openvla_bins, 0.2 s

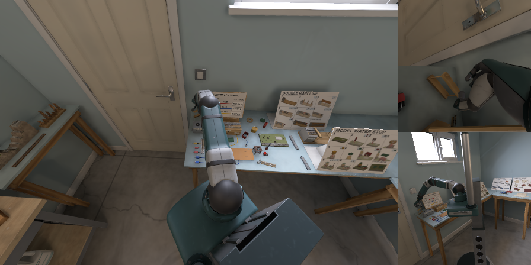R -4 -213 1148, 32 41 85, -55 -65 52, 19, tips 16 23 106, 17 71 108, 6 43 74. Base. Camera 858, 0 -62 -78

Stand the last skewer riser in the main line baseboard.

128 137 139 128 128 128 52 128 128 128 128 128 128 128 128 128 128 128 128
